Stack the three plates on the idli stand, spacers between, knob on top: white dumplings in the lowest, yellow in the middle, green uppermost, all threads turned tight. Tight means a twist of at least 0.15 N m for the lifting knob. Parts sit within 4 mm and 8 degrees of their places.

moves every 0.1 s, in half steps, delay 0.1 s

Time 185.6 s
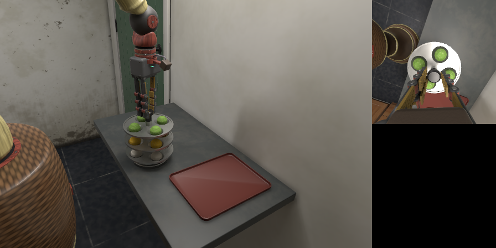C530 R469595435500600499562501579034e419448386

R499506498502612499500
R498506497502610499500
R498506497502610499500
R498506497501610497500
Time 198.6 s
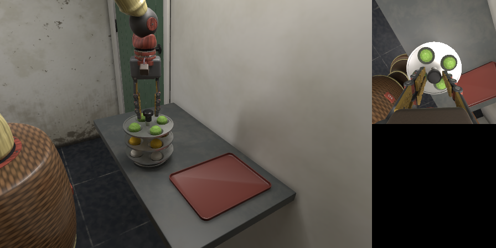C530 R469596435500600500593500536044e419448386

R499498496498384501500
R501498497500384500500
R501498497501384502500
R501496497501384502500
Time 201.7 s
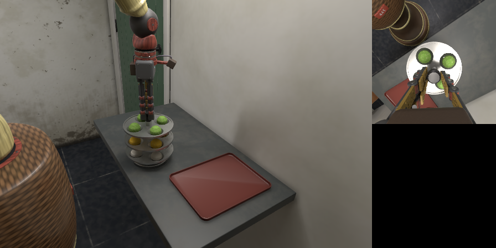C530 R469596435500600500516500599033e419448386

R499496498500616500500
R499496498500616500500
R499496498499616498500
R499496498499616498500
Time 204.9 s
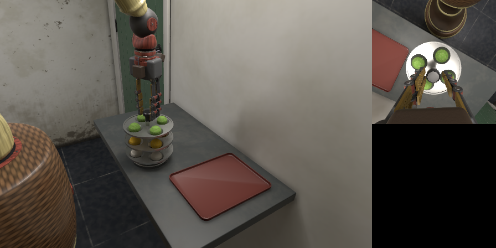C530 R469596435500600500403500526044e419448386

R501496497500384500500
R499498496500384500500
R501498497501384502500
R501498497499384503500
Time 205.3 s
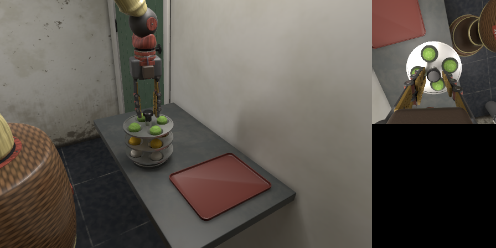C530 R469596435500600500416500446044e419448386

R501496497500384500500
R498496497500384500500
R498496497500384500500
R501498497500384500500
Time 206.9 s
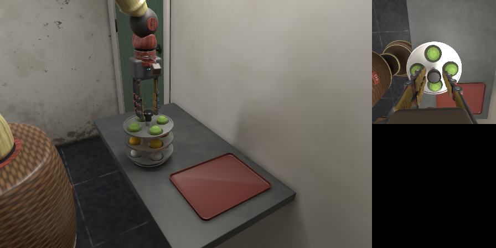C530 R469596435500600500571500571044e419448386

R499498498500384500500
R501496497500384500500
R501496497501384502500
R501496497499384503500
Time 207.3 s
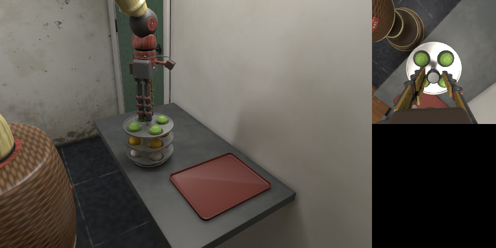C530 R469596435500600500495500600044e419448386

R501498497500392500500
R499498498500430500500
R498496497
R499496496500496500500
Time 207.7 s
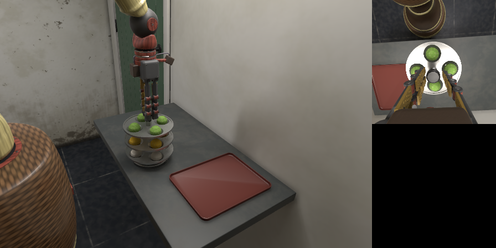C530 R469596435500600500446500584044e420448386

R499496496500500500482
R501498497
hold
hold
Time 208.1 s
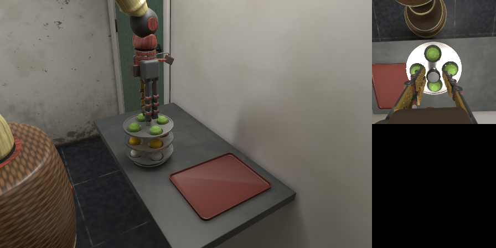C530 R469596435500600500446500584039e420448386

hold
hold
hold
hold
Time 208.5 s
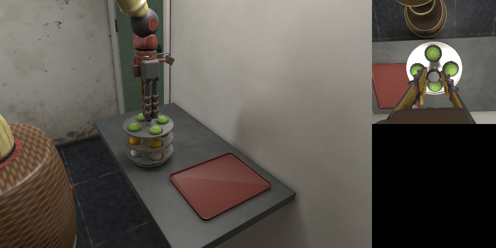C530 R469596435500600500446500584034e420448386

R497498499502500499490
hold
hold
hold
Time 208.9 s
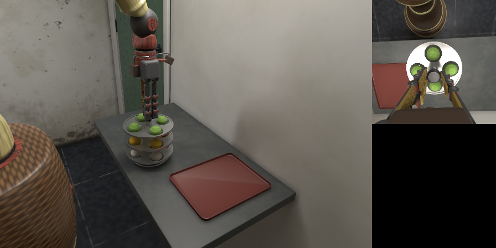C530 R469596435500600500446500584033e419448386

hold
hold
hold
R497498499500546500500
R497498499500594500500
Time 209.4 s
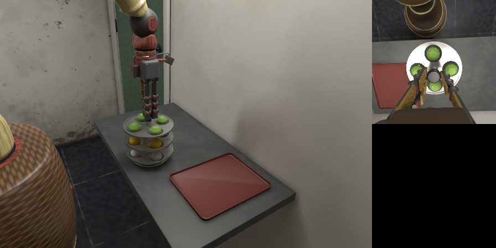C530 R469596435500600500446500584033e419448386

R497498499502616499500
R497498499502618499500
R497498499502618499500
R497496499502618499500
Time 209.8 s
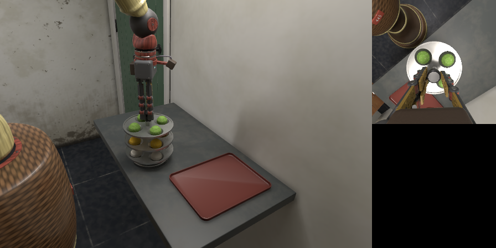C530 R469596435500600500526500596033e420448386

R497496499502618499500
R497496499502618499500
R497496499502618499500
R497496499502618499500
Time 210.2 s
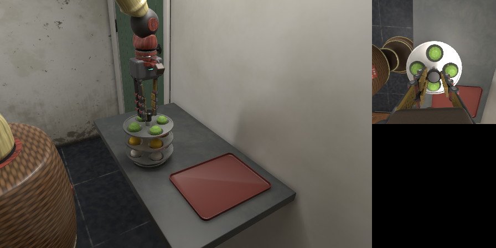C530 R469596435499600500589501545033e420448386

R497496499501618497500
R497496499501618497500
R497496499501618497500
R497496499501618497500
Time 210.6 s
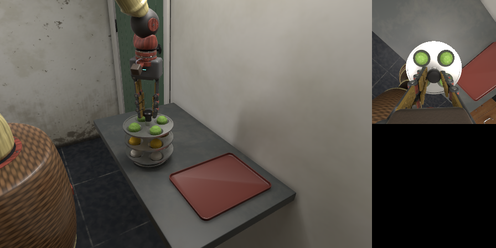C530 R469596435499600500597501474033e420448386

R497496499501616497500
R497496499499616498500
R497496499499618498500
R497496499499618498500
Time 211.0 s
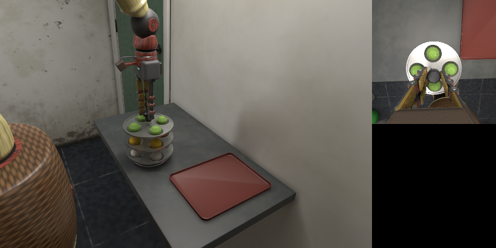C530 R469596435499600501536501407033e420448386

R497496499499618498500
R497496499499618498500
R497496499499618498500
R497496499500618500500
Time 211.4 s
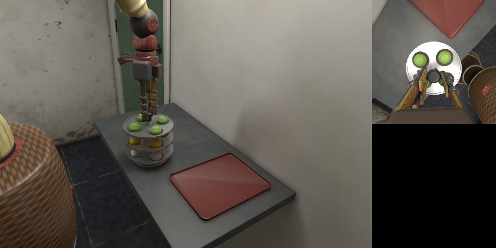C530 R469596435500600501464501407033e419448386

R497496499500618500500
R497496499500618500500
R497496499500618500500
R497496499500618500500
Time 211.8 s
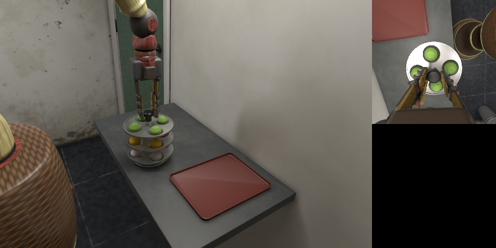C530 R469597435500600500403500474033e419448386

R497496499500618500500
R497496499500610500511
R499494498500570500500
R497494499500528500500
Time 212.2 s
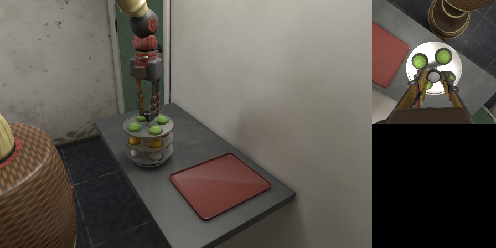C530 R469597435500600500413500550033e419448386

hold
hold
hold
R502498496500494500500
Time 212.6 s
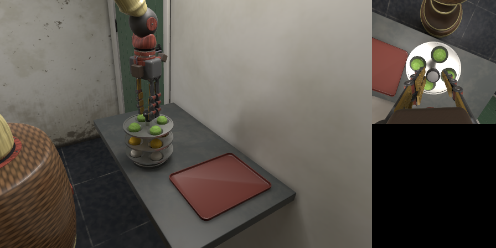C530 R469596435500600500416500554044e419448386

R502498496500458500500
R501498497500420500500
R498498497500398500500
R498498497500394500500
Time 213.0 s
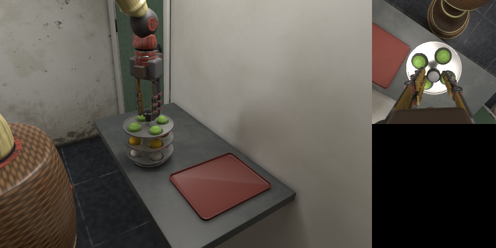C530 R469596435500600500404500528044e419448386

R501496497501394502500
R501496497501394502500
R501496497500394500500
R498498497500394500500
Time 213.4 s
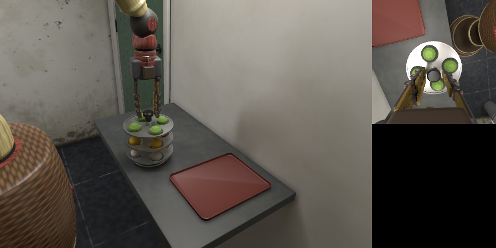C530 R469596435500600500416500446044e419448386

R499498498500394500500
R501498497498394501500
R501496497498394501500
R501496497500394500500
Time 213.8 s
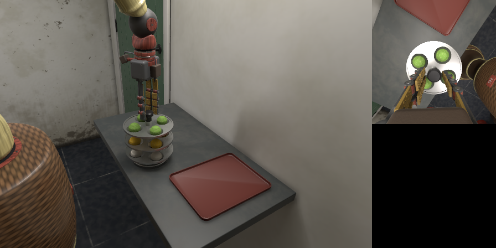C530 R469596435500600500477500403044e419448386

R499496496501394502500
R499496496501394502500
R501498497500394500500
R501498497500400500500
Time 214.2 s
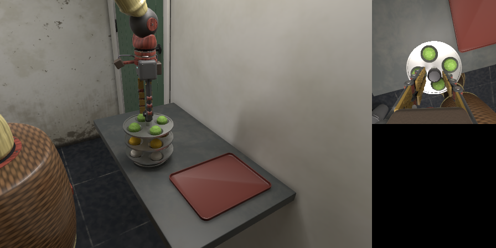C530 R469596435500600500551500414044e419448386

R499498498500436500500
R501496497500476500500
hold
R501496497500500500482
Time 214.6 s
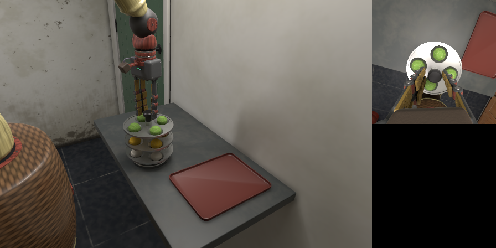C530 R469596435500600500579500439044e419448386

hold
R499498498
hold
hold
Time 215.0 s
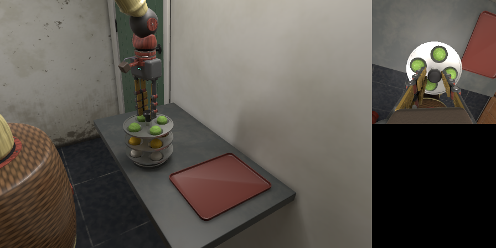C530 R469596435500600500579500439035e420448386

hold
hold
hold
R496498498500500500490
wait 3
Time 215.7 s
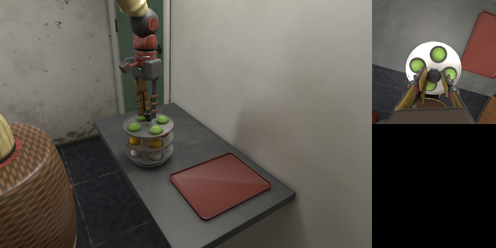C530 R469596435500600500579500439034e419448386

hold
hold
hold
R497502499500516500500
R497506499500538500500
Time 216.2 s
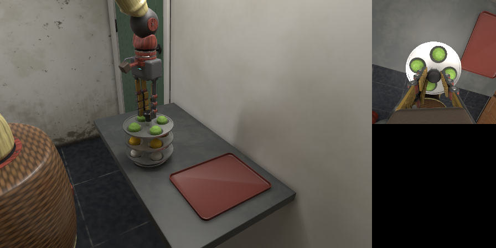C530 R469596435500600500579500438033e420448386

R497506499500564500500
R497506499502584499500
R497506499502596499500
R497506499500600500500
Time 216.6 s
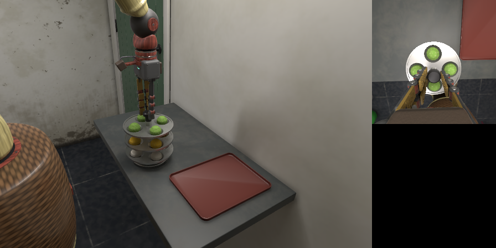C530 R469596435500600500548500412033e420448386

R497506499500600500500
R497506499502598499500
R497506499502598499500
R497506499500600500500
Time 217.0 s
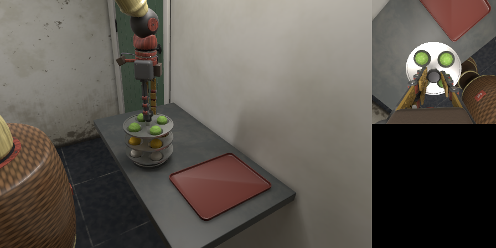C530 R469596435500600500472500404033e420448386

R497506499500600500500
R497506499502600499500
R497506499501598497500
R497506499499596498500
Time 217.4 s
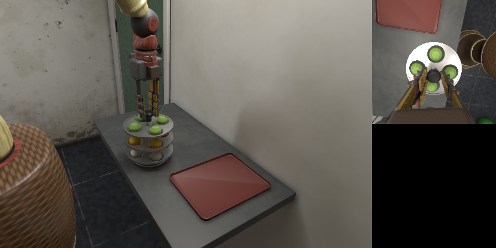C530 R469596435499600500421500438033e420448386

R498506501502582499500
R498506501502564499500
R498506501502538499500
hold
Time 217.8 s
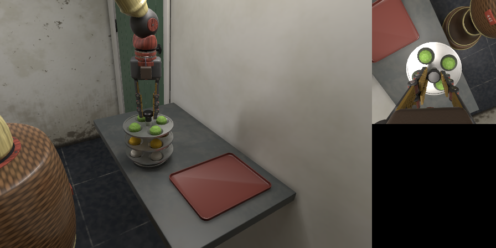C530 R469596435500600500400500491033e420448386

hold
hold
R498504501500504500517
hold
hold
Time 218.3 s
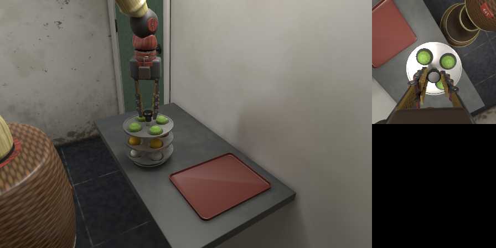C530 R469596435500600500400500497033e420448387

hold
hold
hold
hold
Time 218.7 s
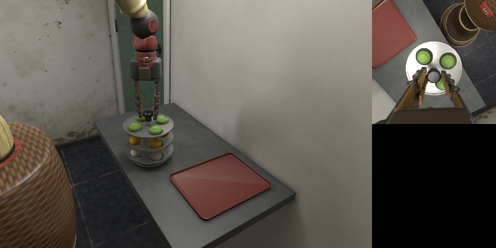C530 R469598436500600499400500498044e420449387

R498496494
R498488494502500499530
R501472497
R502448499
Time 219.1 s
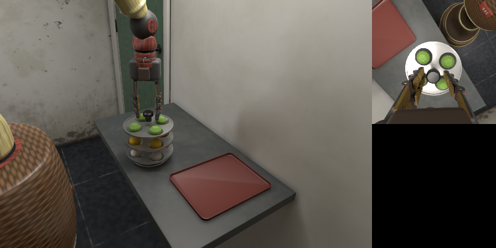C530 R469597435500600500400500498054e419448386

R501428497
R499414496
R499410496
R501420497
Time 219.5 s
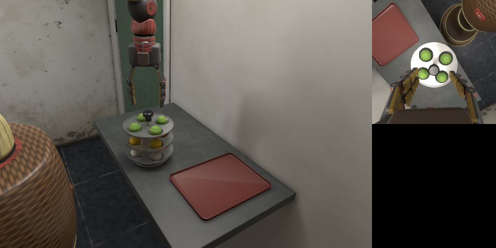C530 R469581435501600501400501498080e411441378

R502436499
R502458499
R501480497
hold
